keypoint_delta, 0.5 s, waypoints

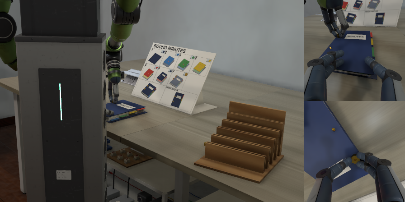R -162 523 1815, 0 100 4, -29 -4 96, 9, tips 0 -14 144, 12 14 145, -12 11 145. L -189 523 1658, 50 40 77, 79 15 -59, 50, tips 0 34 146, 12 -33 147, -12 -33 147. Base. Camera 565, 1 28 96, 100 -2 0

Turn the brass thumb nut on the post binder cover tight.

R494499505480500513533501475t500519490i500487495m500489496 L499504499502506496493501503t500506501i500500500m500500500 B500500500
